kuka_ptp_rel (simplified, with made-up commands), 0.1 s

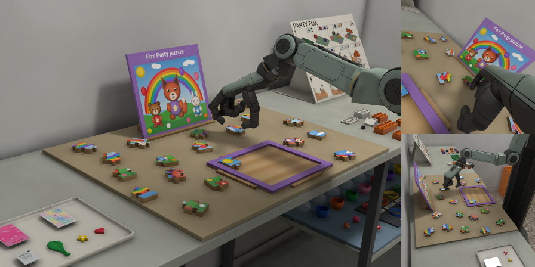R joints 36 6 93 21 -67 -25, 558 -231 59, 3 9 -100, 98 -19 1, 30, tips 22 22 129, 22 90 131, 8 52 89, -13 48 79. Torso joints 771. Base. Camera 302 1242 585, 21 -91 -35, -97 -25 6

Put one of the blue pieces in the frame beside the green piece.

PTP_REL {A1 1.57, A2 2.74, A3 -3.51, A4 3.13, A5 -2.74, A6 -7.78}
GRIP(29.8)
